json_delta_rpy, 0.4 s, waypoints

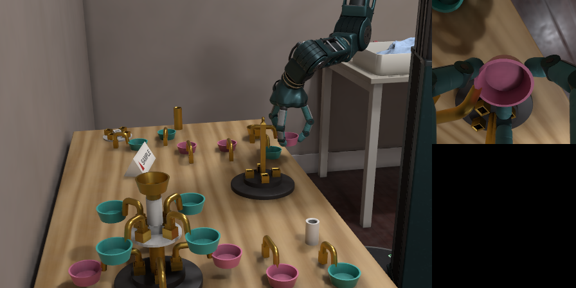R 304 294 98, 1 -1 -100, -68 73 -1, 48, tips 0 -32 152, 28 16 151, -28 16 152. Base. Camera 266 1739 598, 15 -93 -34, -99 -15 -2

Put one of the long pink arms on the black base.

{"arm": {"position": {"x": -64.4, "y": 74.2, "z": -13.9}, "rotation": {"roll": 0.0, "pitch": -0.4, "yaw": 8.6}, "grip": 0.22, "thumb": {"thumb_x": 0.0, "thumb_y": 13.0, "thumb_z": -4.4}, "index": {"index_x": -16.5, "index_y": -9.1, "index_z": -6.2}, "middle": {"middle_x": 18.3, "middle_y": -10.6, "middle_z": -7.4}}}
